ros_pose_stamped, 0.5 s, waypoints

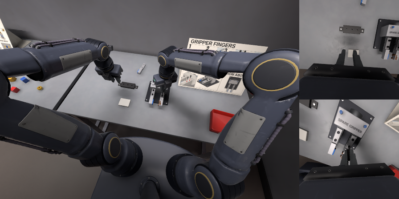R 430 29 120, -1 0 -100, 55 -84 0, 4. L 403 290 165, 21 0 -98, 1 -100 0, 23. Base. Head 13 58. Camera 39 16 644, 51 12 -85, 23 -97 0
right_pose: {position: {x: 0.4296, y: 0.0287, z: 0.1201}, orientation: {x: -0.958, y: -0.286, z: 0.003, w: 0.000}}
right_gripper: {position: 0.0044}
left_pose: {position: {x: 0.4032, y: 0.2900, z: 0.1655}, orientation: {x: 0.994, y: 0.007, z: 0.105, w: 0.001}}
left_gripper: {position: 0.0234}
base: {forward: 0.0000, left: 0.0000, turn_left: 0.000}
head: {pan: 0.229, tilt: 1.019}

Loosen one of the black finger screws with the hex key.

right_pose: {position: {x: 0.4296, y: 0.0287, z: 0.1181}, orientation: {x: -0.667, y: -0.745, z: 0.003, w: 0.001}}
right_gripper: {position: 0.0000}
left_pose: {position: {x: 0.4032, y: 0.2910, z: 0.1653}, orientation: {x: 0.994, y: 0.007, z: 0.105, w: 0.001}}
base: {forward: 0.0003, left: -0.0003, turn_left: 0.000}
head: {pan: 0.224, tilt: 1.015}
